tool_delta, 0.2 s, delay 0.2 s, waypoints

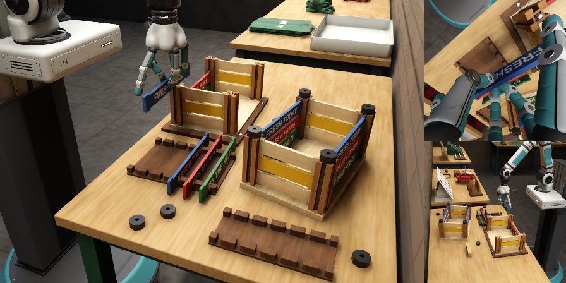R -112 355 906, 0 100 0, 93 -1 -36, 4, tips 0 -10 146, 98 -32 141, 6 8 147, -5 8 147, -96 -31 142. Base. Camera 558, 0 51 86, 100 0 0

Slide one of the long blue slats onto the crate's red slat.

R553492495500500499504t500522484i498501501m487484487r513480484l506502503 B500500500
